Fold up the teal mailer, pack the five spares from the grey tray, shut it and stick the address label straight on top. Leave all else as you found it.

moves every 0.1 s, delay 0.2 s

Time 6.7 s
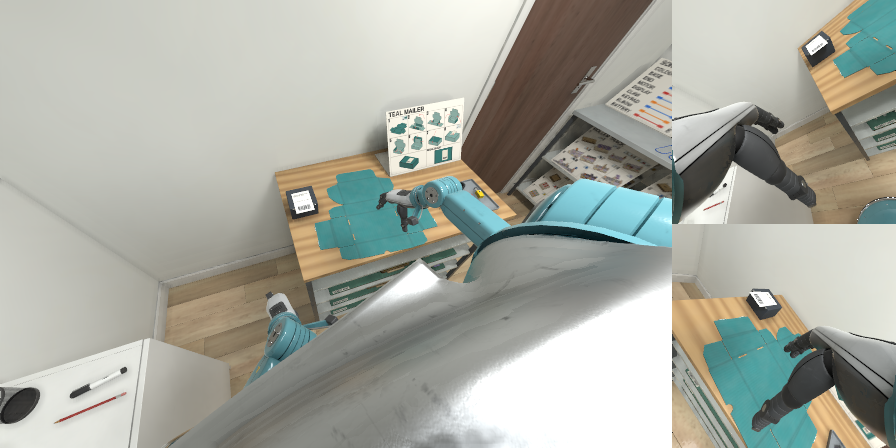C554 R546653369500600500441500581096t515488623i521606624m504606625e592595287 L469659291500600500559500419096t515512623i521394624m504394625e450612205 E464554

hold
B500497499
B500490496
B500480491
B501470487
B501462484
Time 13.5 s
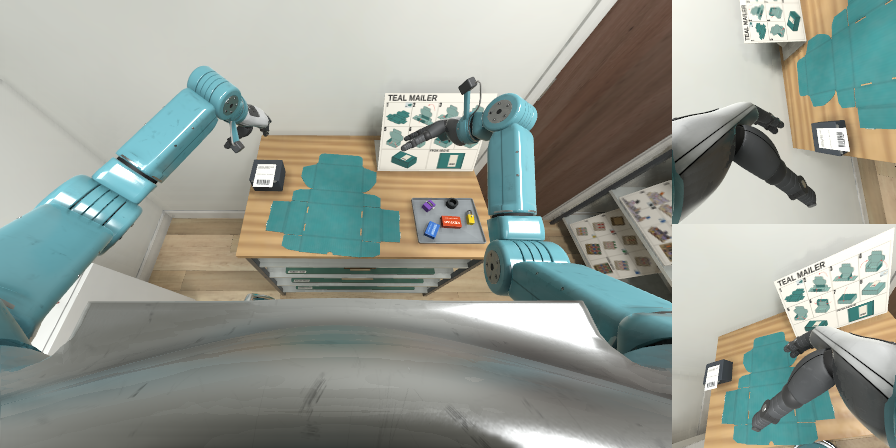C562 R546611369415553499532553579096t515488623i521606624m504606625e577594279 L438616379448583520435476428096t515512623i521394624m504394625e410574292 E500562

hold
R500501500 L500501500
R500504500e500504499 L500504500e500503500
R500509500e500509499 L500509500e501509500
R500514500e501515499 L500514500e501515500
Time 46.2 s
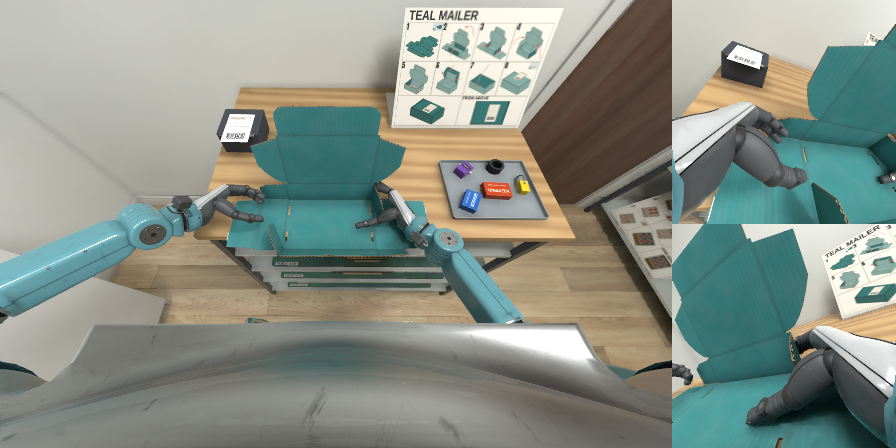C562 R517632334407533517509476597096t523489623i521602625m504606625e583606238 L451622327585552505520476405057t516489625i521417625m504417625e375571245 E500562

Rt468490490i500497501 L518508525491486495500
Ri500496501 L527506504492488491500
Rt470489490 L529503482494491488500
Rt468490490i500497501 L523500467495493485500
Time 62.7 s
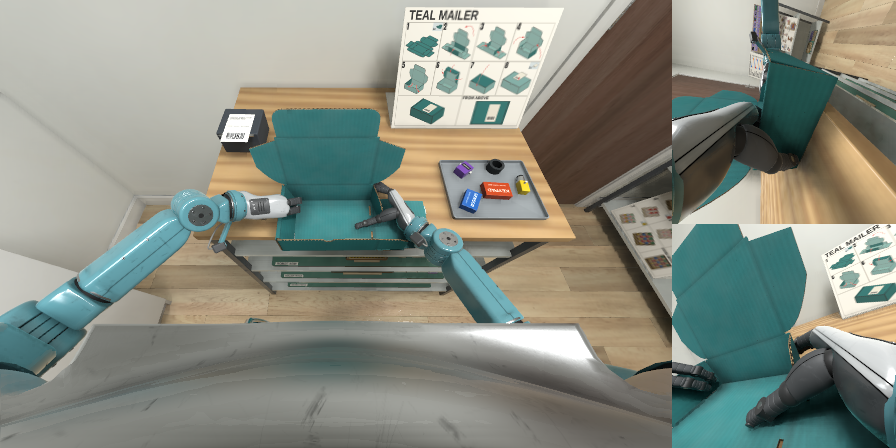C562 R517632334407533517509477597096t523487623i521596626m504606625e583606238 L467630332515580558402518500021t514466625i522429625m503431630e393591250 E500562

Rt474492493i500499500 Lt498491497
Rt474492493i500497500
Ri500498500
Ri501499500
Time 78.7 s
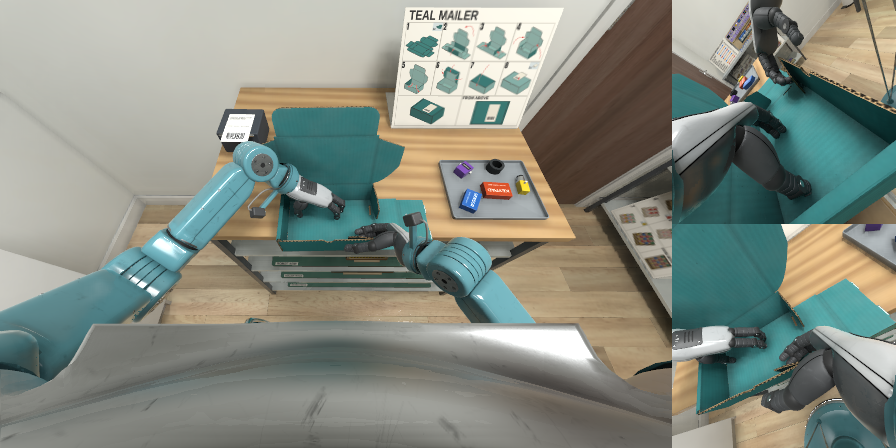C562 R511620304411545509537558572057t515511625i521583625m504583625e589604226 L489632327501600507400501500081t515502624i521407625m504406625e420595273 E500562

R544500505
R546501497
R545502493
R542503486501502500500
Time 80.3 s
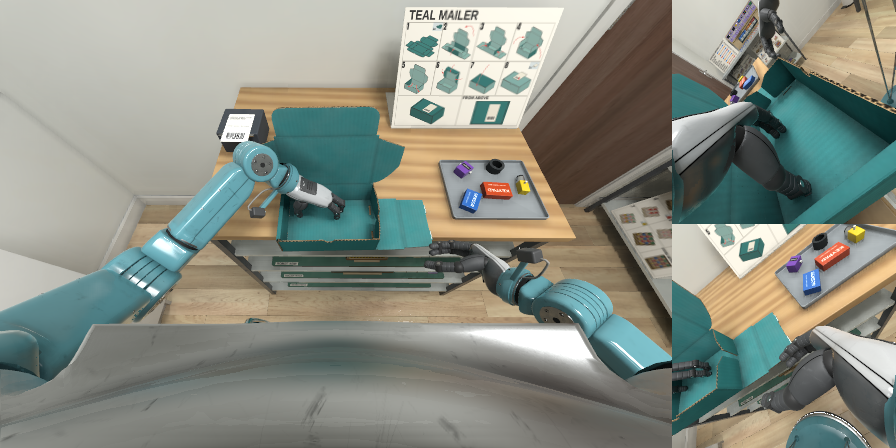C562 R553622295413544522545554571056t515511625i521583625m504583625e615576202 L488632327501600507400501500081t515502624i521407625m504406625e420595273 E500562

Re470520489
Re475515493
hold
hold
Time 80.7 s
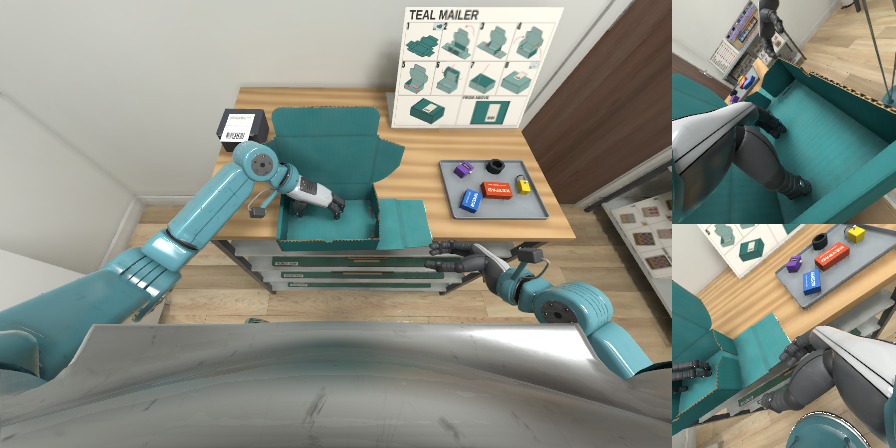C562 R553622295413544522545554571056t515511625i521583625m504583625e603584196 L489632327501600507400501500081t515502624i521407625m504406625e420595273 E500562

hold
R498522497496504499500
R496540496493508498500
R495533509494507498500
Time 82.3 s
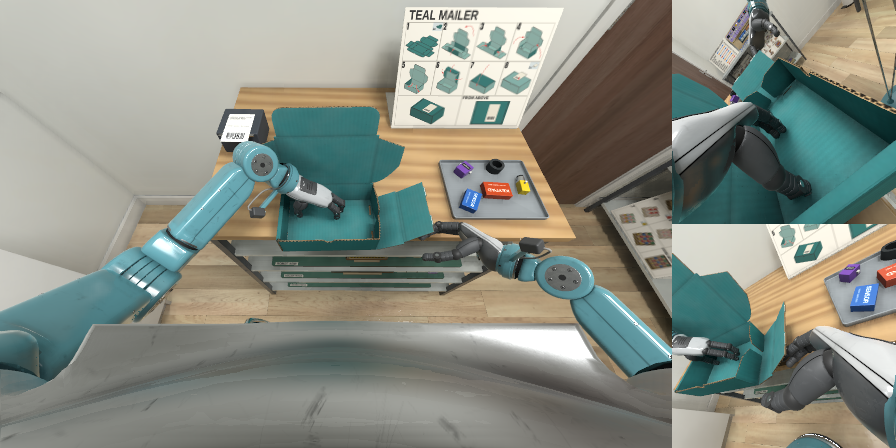C562 R550619301407538497511536593057t515511625i521583625m504583625e615582211 L488632327501600507400501500081t515502624i521407625m504406625e420595273 E500562

R489492500515490503500
R487494500516492503500
R486495500518494503500
R485497502518495503500i501499501
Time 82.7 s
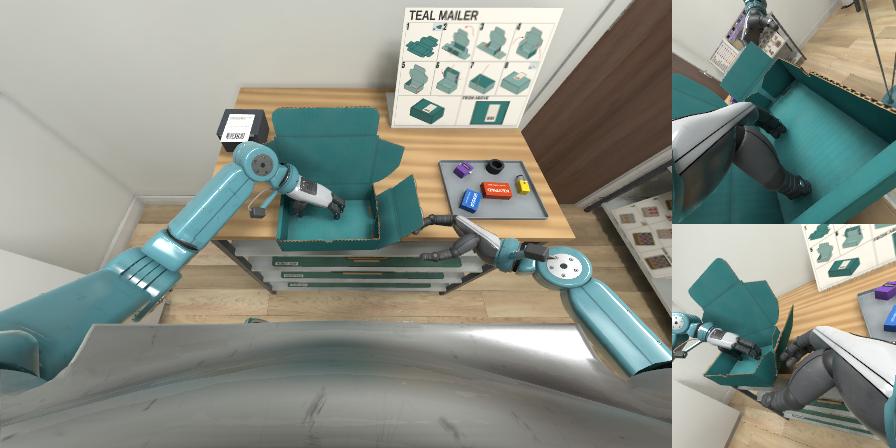C562 R545615301407535488494516599057t515511625i521584625m504583625e612585214 L489633328501600507400501500081t515502624i521407625m504406625e420595273 E500562

R485498504518495502500
R485500506519497502500
R484502508519500502500
R483504511519501501500
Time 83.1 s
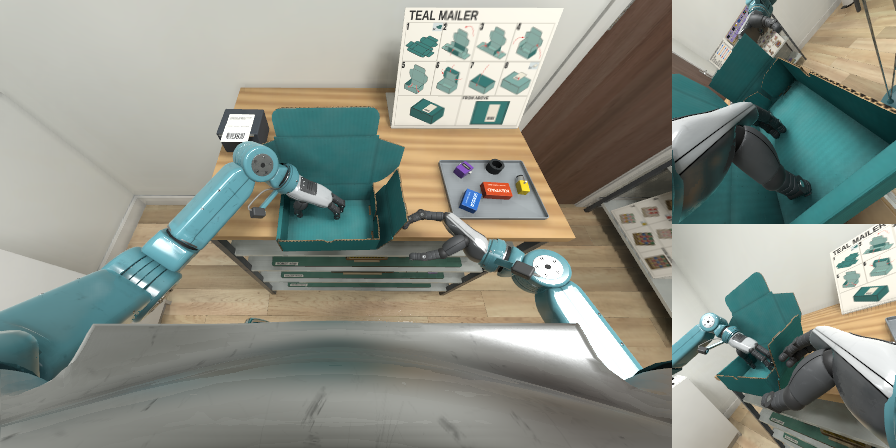C562 R539613301406534491486488598056t515511625i521582626m504583625e603593213 L489633328501600507400501500081t515502624i521407625m504406625e420595273 E500562

R483504512519501501500i500501499
R485505510518501500500
R486505507518502498500
R488506504518503496500
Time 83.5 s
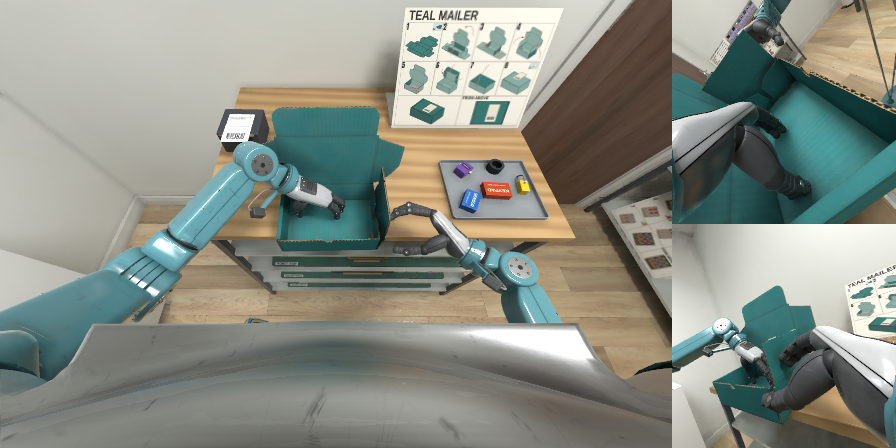C562 R532614306406533502488460591056t515511625i522581626m504583625e589601214 L489633327501600507400501500081t515502624i521407625m504406625e420595273 E500562

R489506502517504494500i500502500
R486504502514504492500e488502496
R483503503508503491500e497500497
R483502504498501489500i500501500
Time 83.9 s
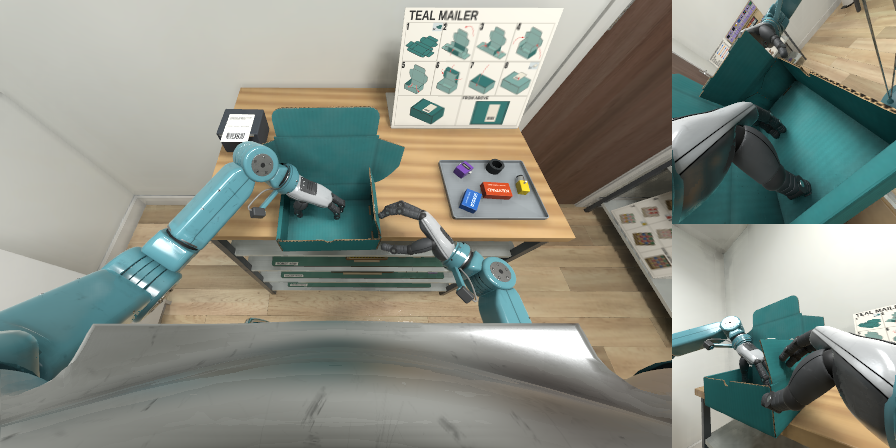C562 R527616308408537516489439578056t515511625i522582625m504583625e578605213 L489633328501600507400501500081t515502624i521407625m504406625e420595273 E500562

R485501503491499488500m500502501
R490501503492499492500i500499500m500502501
Rm500501501
hold
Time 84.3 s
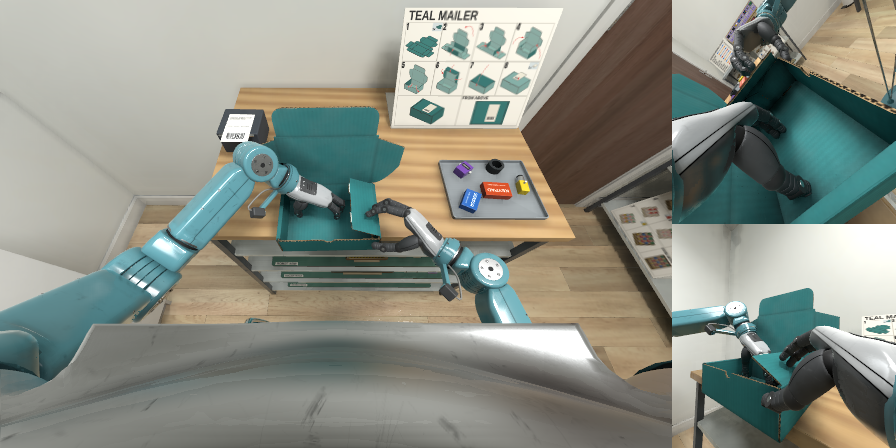C562 R521617309415550516481443580057t515511625i521583625m504583625e581604214 L488633328501600507400501500081t515502624i521407625m504406625e420595273 E500562

hold
hold
R495503502494499493500m499500501
R491504503490499486500
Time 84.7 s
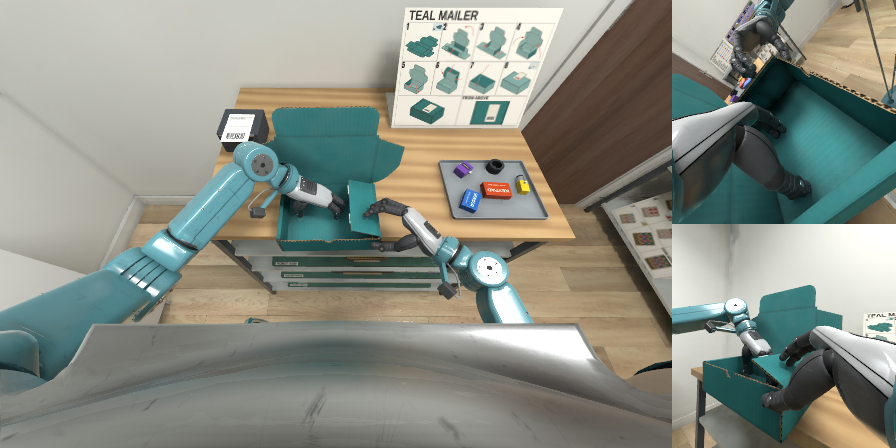C562 R521617309416551516481444580057t515511625i521583625m505584625e583603214 L489633328501600507400501500081t515502624i521407625m504406625e420595273 E500562

R491505504490499484500e509500515
R493506503491500483500e495505512
R495507502494500483500m500498500
R499507502497498484500
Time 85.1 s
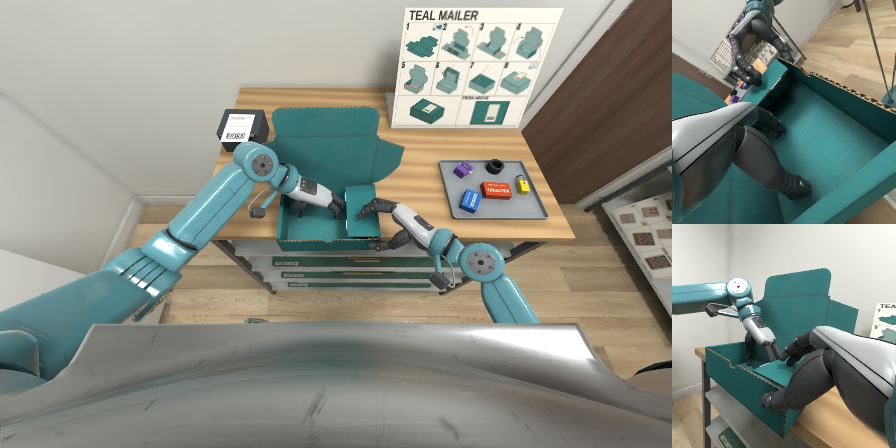C562 R518619309427568508470458586058t515511625i521583625m504585626e588603219 L488633328501600507400501500081t515502624i521407625m504406625e420595273 E500562

R502506501503494487500m500497500
R504505499509489489500
R505505498511487491500
R505505498511486492500m499495499
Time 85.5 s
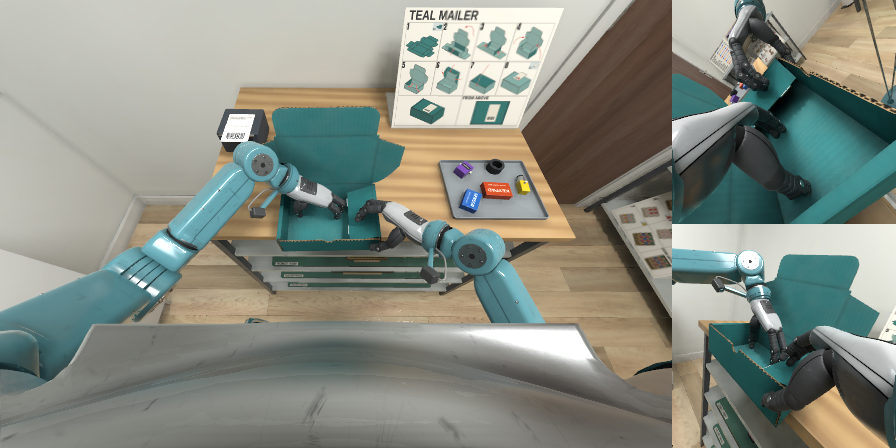C562 R518621309443582505458465584058t515511625i521583625m504585626e587604223 L489632327501600507400501500081t515502624i521406625m504406625e420595273 E500562

R506504496511486492500
R506504495511486492500m499494499
R506503495510486493500m500493499
R506503497510486493500
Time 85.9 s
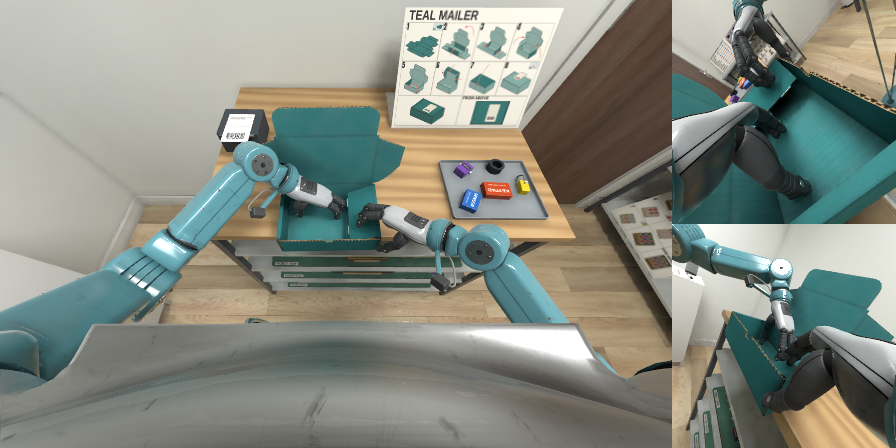C562 R521622308452587509438458566058t515511625i521583625m504586626e596601228 L489632327501600507400501500081t515502624i521406625m504406625e420595273 E500562

R506503500510486492500m500492498
R505502503510486491500
R504502507510487490500m500492498e505496518
R504502510510487490500m500492499
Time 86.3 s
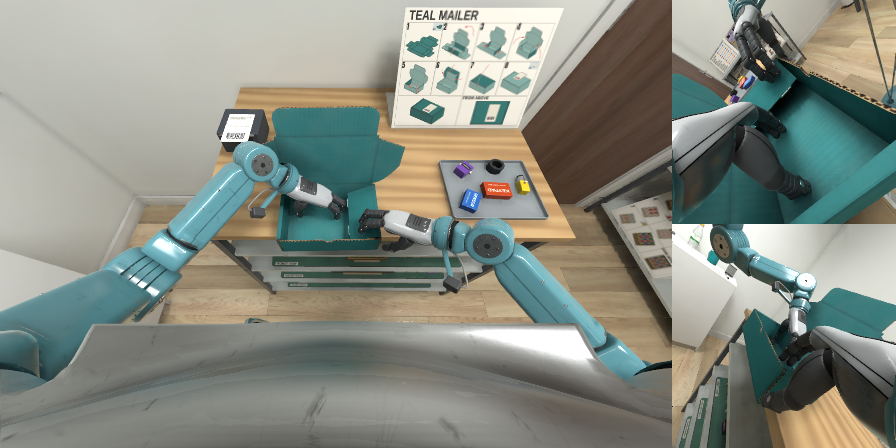C562 R523623307459590514421457544058t515511625i521583625m504585625e604596233 L489632327501600507400501500081t515502624i521406625m504406625e420595273 E500562

R503502512511489489500
R501503514513492489500
R500503515514494489500
R499503516514495489500m500496500
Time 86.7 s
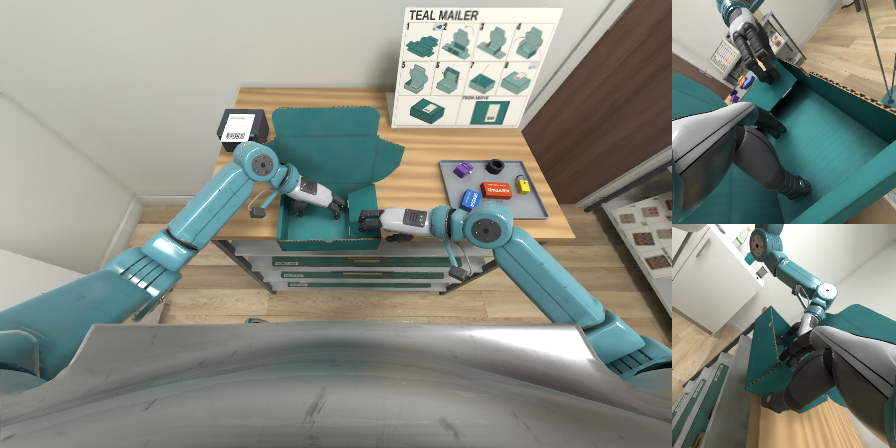C562 R524623310470593523409465523056t515511625i521583625m504581624e605595241 L489632328501600507400501500081t515502624i521406625m504406625e420595273 E500562

R498503518514495488500
R497503520514495487500m500497501
R497503523513496486500i499500500m499498501
R497504525512496486500m499499501
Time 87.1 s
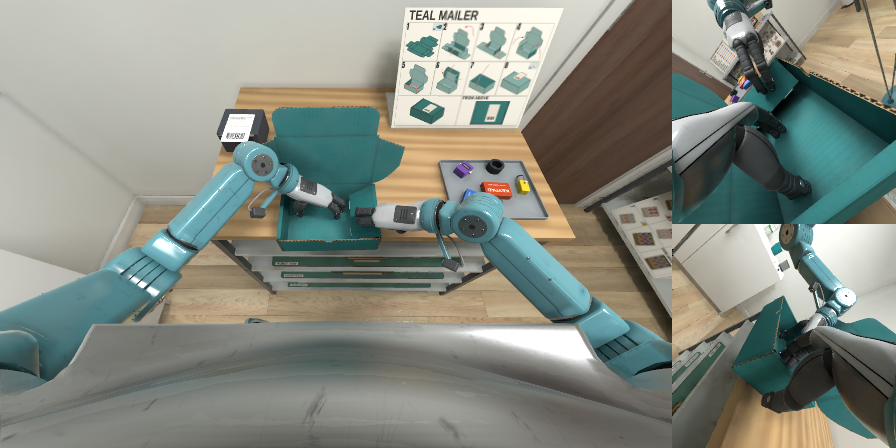C562 R523624318483590541403477509055t515511625i522583625m504580624e604595246 L489632328501600507400501500081t515502624i521406625m504406625e420595273 E500562

R500508527510496487500m499500500
R503513527508496487500m500501500
R503517521505497486500i500497501m501502500
R501517514503499486500m501502500
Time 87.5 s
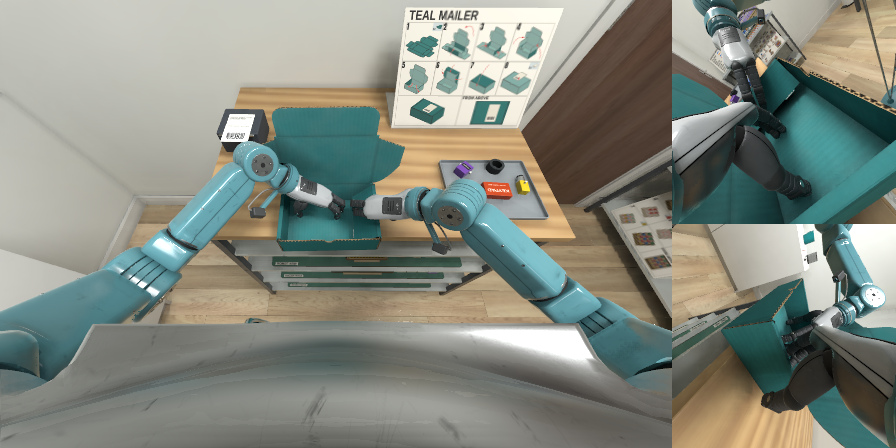C562 R523625328497584555400496500056t515511625i521585625m503579625e599596254 L489632328501600507400501500081t515502624i521406625m504406625e420595273 E500562

R500511507502500491500i500496501m501502500
Rm500502500
Ri501497500
hold
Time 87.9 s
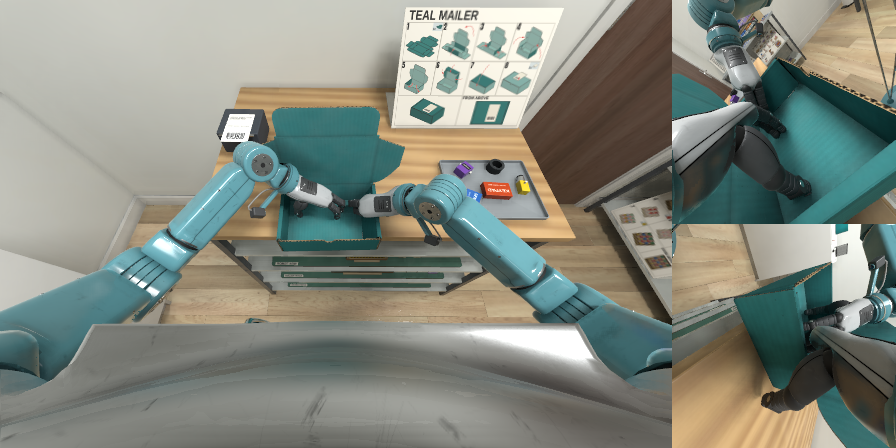C562 R524630333508580559401512498057t515511625i520584626m504582625e595597260 L489632327501600507400501500081t515502624i521406625m504406625e421595273 E500562

Rt501505500i501502500m500493500
Rt502520500m499491502
Rt502519500i500491499
Rt502518500i500486500m499492502
Rt501511500m499492502
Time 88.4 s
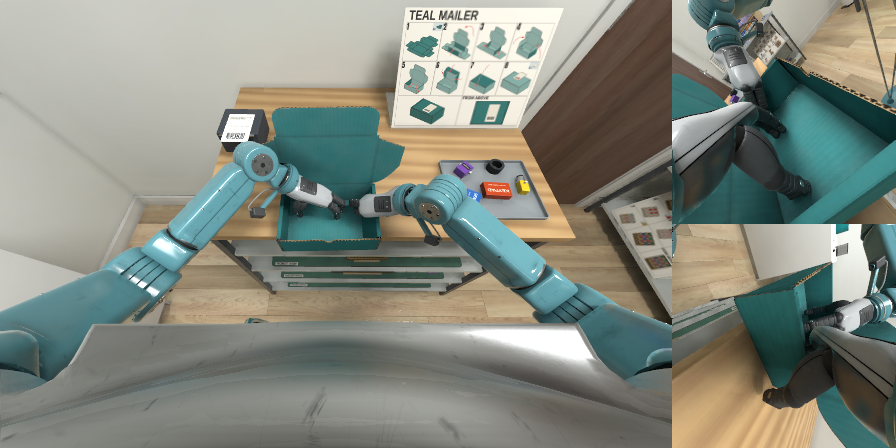C562 R524630333509580559401512498045t516521625i521584626m504578627e594597260 L489632328501600507400501500081t515502624i521406625m504406625e420595273 E500562

Rm499492502
Rt500504499m500492501
Ri500493499m501489500
Rt500503498m501490499
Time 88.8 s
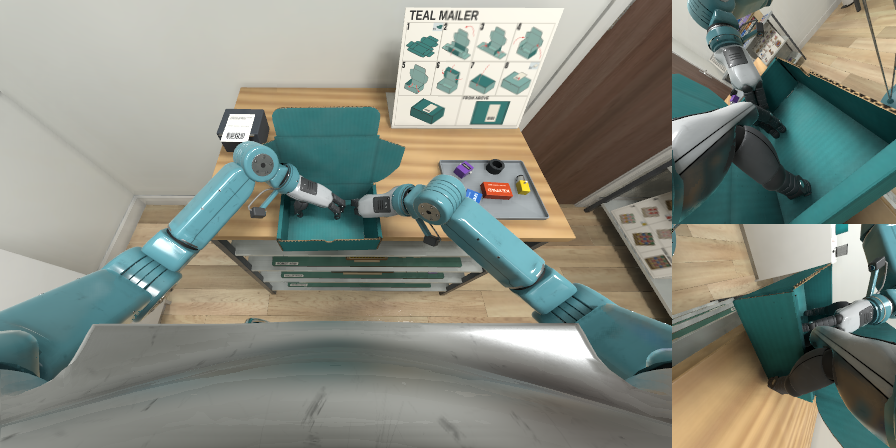C562 R524630333508580559401512498025t518535625i521576627m502573630e594597259 L489632328501600507400501500081t515502624i521406625m504406625e421595273 E500562

Rt499504498i500492499
Rt499506497i500491499
Rt499510497i500490499m501491498
Rt499513496
Rt499516495
hold
R503503502t496501500
R503504502t495502500
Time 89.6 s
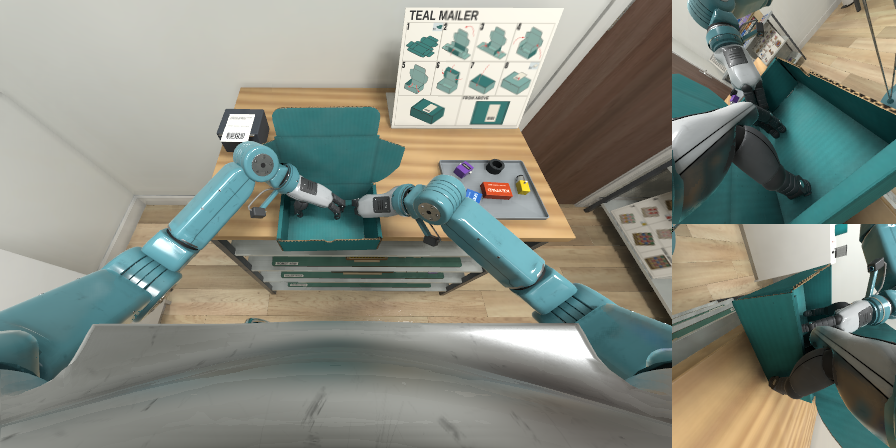C562 R523630333508580559401511498022t517536624i521575627m503571631e594597259 L489632328501600507400501500081t515502624i521406625m504406625e421595273 E500562

Rt495504500
R505503503499501503500t496508498
R506502503499501507500t498512497e506500492
R506501503499500509500t498512496e507500491
